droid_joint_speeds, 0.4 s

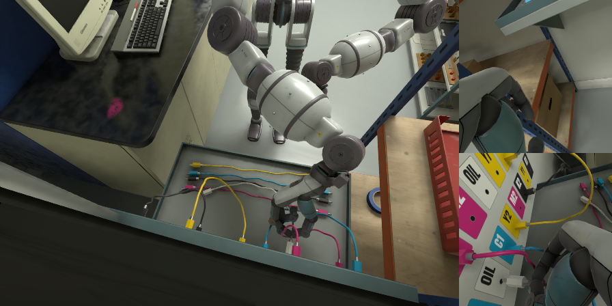R joints 67 -4 -65 48 2 -85 172, 915 71 904, 78 13 -62, -11 -93 -34, 0, tips 26 47 134, 28 64 136, 9 56 78. L joints 17 39 -53 115 -9 -84 88, 455 175 704, 0 0 -100, -88 -48 0, 17, tips 24 -32 133, 26 -84 135, 9 -54 93. Torso joints 554. Base. Camera 1015 -30 1539, -45 -14 -88, -15 99 -7

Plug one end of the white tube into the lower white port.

[0.04, -0.03, -0.06, -0.10, 0.06, 0.06, 0.02, 1.00, 0.000, 0.000, 0.000, 0.000, 0.000, 0.000, 0.000, 0.000, 0.000, 0.00, 0.00, 0.00, 0.00, 0.00, 0.00, 0.00, 0.85, 0.000, 0.000, 0.000, 0.000, 0.000, 0.000, 0.000, 0.000, 0.000, 0.000, 0.000, 0.000, 0.000]
